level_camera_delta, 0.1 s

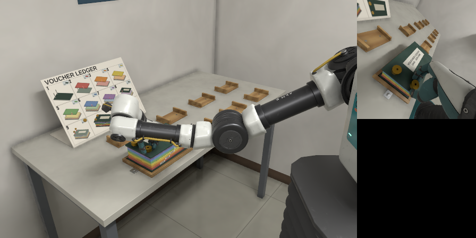R -120 558 882, 0 100 -1, 55 1 83, 27, tips 14 25 125, 24 68 125, 6 68 126, -10 43 56, -22 42 51. Base. Camera 651, -1 45 89, 100 2 0

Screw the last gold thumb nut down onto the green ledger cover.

R500500500500460500503t500499500i500502500m500502500r500499500l500500501 B500500500
